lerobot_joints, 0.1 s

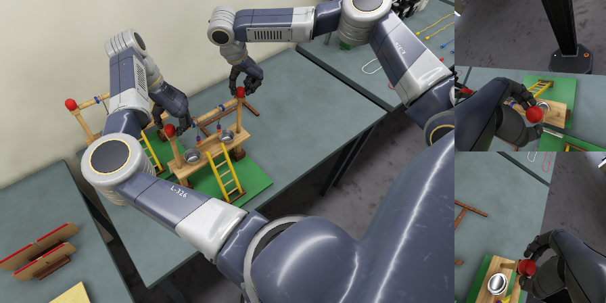R joints 5 102 -110 50 99 -101 144, 585 -101 367, 5 24 -97, -22 -95 -24, 31, tips 14 24 124, 24 70 125, 7 69 125, -10 43 55, -22 42 51. L joints 16 90 -84 39 108 -103 -110, 580 149 368, 17 17 -97, 70 67 24, 33, tips 16 -23 125, 24 -71 126, 6 -71 126, -10 -43 56, -22 -42 51. Torso joints 816. Base. Camera 75 316 951, 48 -34 -81, -59 -81 -1
{"right_j1.pos": 4.5, "right_j2.pos": 101.5, "right_j3.pos": -110.0, "right_j4.pos": 49.9, "right_j5.pos": 98.5, "right_j6.pos": -101.4, "right_j7.pos": 144.3, "right_grip.pos": 32, "right_thumb_x.pos": 14.1, "right_thumb_y.pos": 23.9, "right_thumb_z.pos": 124.0, "right_index_x.pos": 24.3, "right_index_y.pos": 70.2, "right_index_z.pos": 125.1, "right_middle_x.pos": 6.5, "right_middle_y.pos": 69.1, "right_middle_z.pos": 125.1, "right_ring_x.pos": -9.9, "right_ring_y.pos": 43.5, "right_ring_z.pos": 55.5, "right_little_x.pos": -21.9, "right_little_y.pos": 41.7, "right_little_z.pos": 50.5, "left_j1.pos": 16.3, "left_j2.pos": 90.5, "left_j3.pos": -84.5, "left_j4.pos": 39.3, "left_j5.pos": 107.6, "left_j6.pos": -102.7, "left_j7.pos": -109.9, "left_grip.pos": 35, "left_thumb_x.pos": 15.7, "left_thumb_y.pos": -22.6, "left_thumb_z.pos": 124.5, "left_index_x.pos": 23.8, "left_index_y.pos": -71.1, "left_index_z.pos": 125.5, "left_middle_x.pos": 6.0, "left_middle_y.pos": -70.8, "left_middle_z.pos": 125.5, "left_ring_x.pos": -9.8, "left_ring_y.pos": -42.9, "left_ring_z.pos": 56.0, "left_little_x.pos": -21.9, "left_little_y.pos": -42.1, "left_little_z.pos": 50.8, "t1.pos": 816.1, "forward.pos": 0.0, "left.pos": 0.0, "turn_left.pos": 0.0}

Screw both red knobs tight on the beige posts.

{"right_j1.pos": 9.5, "right_j2.pos": 104.2, "right_j3.pos": -110.1, "right_j4.pos": 60.9, "right_j5.pos": 93.0, "right_j6.pos": -92.6, "right_j7.pos": 123.1, "right_grip.pos": 33, "right_thumb_x.pos": 14.1, "right_thumb_y.pos": 23.5, "right_thumb_z.pos": 124.0, "right_index_x.pos": 24.2, "right_index_y.pos": 70.1, "right_index_z.pos": 125.0, "right_middle_x.pos": 6.5, "right_middle_y.pos": 69.2, "right_middle_z.pos": 125.0, "right_ring_x.pos": -10.0, "right_ring_y.pos": 43.7, "right_ring_z.pos": 55.3, "right_little_x.pos": -21.2, "right_little_y.pos": 40.9, "right_little_z.pos": 51.0, "left_j1.pos": 24.1, "left_j2.pos": 90.0, "left_j3.pos": -84.2, "left_j4.pos": 50.2, "left_j5.pos": 108.7, "left_j6.pos": -90.5, "left_j7.pos": -80.0, "left_grip.pos": 36, "left_thumb_x.pos": 15.9, "left_thumb_y.pos": -21.6, "left_thumb_z.pos": 124.6, "left_index_x.pos": 23.9, "left_index_y.pos": -71.7, "left_index_z.pos": 125.5, "left_middle_x.pos": 5.9, "left_middle_y.pos": -71.5, "left_middle_z.pos": 125.5, "left_ring_x.pos": -9.8, "left_ring_y.pos": -41.9, "left_ring_z.pos": 60.0, "left_little_x.pos": -21.9, "left_little_y.pos": -41.1, "left_little_z.pos": 53.8, "t1.pos": 816.1, "forward.pos": 0.1, "left.pos": -0.1, "turn_left.pos": 0.0}
